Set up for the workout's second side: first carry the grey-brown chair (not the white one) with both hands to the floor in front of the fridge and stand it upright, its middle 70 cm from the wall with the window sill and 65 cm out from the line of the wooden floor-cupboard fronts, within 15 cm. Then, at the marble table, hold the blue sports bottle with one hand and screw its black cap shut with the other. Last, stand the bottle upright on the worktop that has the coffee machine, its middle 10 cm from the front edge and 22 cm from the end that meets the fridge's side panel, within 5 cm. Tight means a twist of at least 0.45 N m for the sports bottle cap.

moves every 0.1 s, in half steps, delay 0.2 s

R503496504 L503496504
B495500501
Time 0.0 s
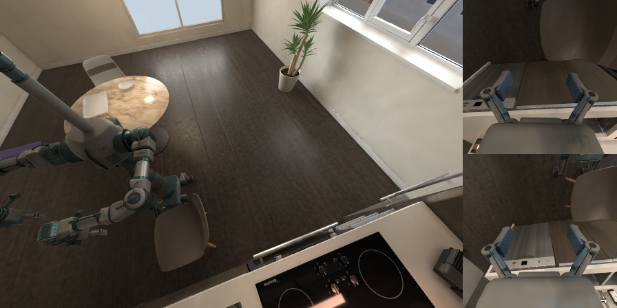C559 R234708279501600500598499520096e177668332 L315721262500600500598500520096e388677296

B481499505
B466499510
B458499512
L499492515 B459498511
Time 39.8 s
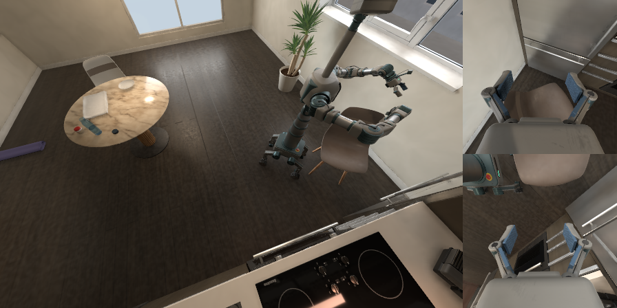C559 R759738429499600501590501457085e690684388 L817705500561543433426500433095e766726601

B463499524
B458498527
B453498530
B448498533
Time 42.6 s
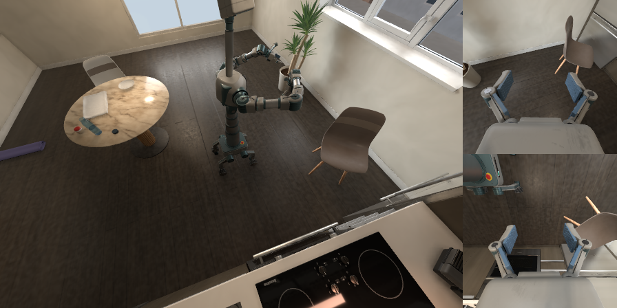C559 R614738535499600500593501536085e598684457 L603705625590543498498500400095e498726659

B480499513
B486500509
B492500505
B496500502
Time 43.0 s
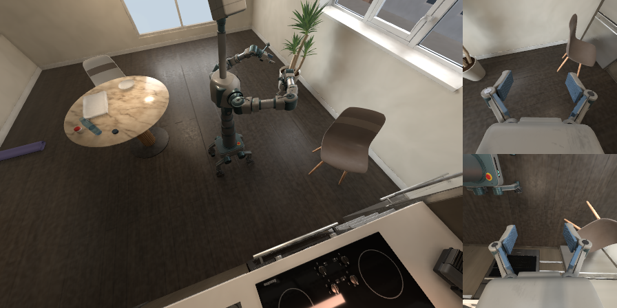C559 R606738536499600500592501539085e592684458 L592705626590543501501500400095e484726656

B496500503
B491500506
B485499510
B479499514
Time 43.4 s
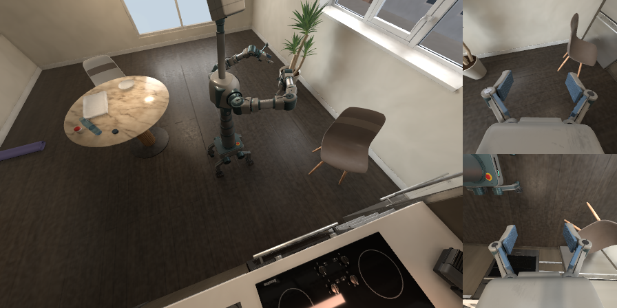C559 R604738537499600500591501540085e590684459 L589706627590543502503500400095e479726655

B473499517
B467499521
B461499525
B456499528
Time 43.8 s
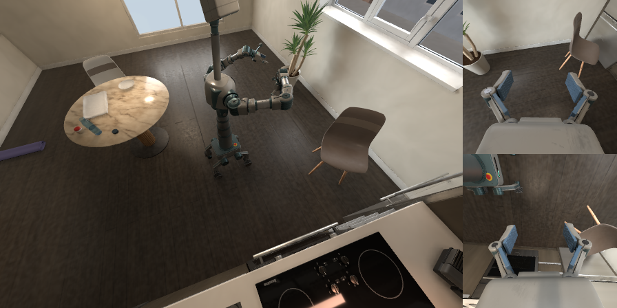C559 R592738539499600500589501545085e583684460 L573705628590543507508500400095e462726650

B452498531
B448497534
B443497536
B439497538
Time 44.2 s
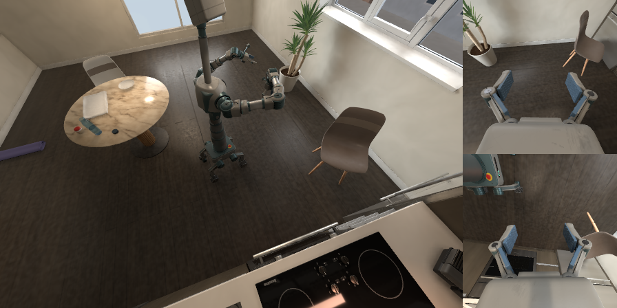C559 R571738541499600500585501553085e569684461 L543705628589543515517500401095e430726639

B437497541
B434497543
B432496544
B430496545
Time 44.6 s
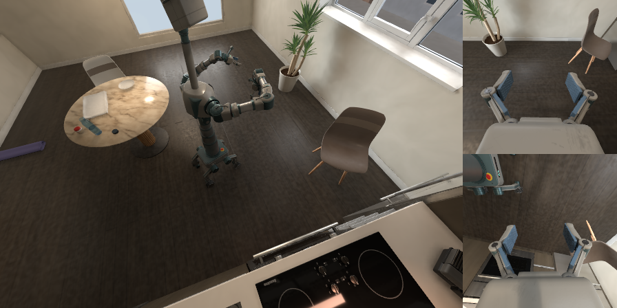C559 R542738540499600500577501563085e550684460 L504705622586543526529500404095e391726620

B429496546
B428496546
B427496547
B427496547
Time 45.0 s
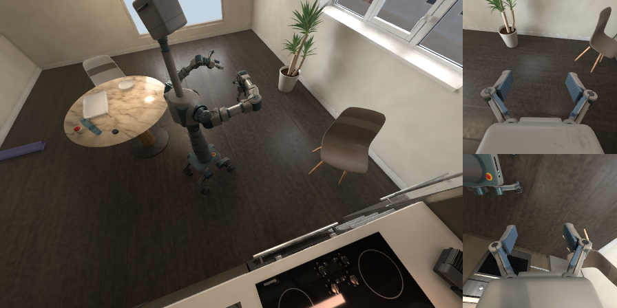C559 R507738533499600500566501575085e530684457 L455705609581543540544500410095e350726592

B428496546
B430496545
B432496544
B433496543
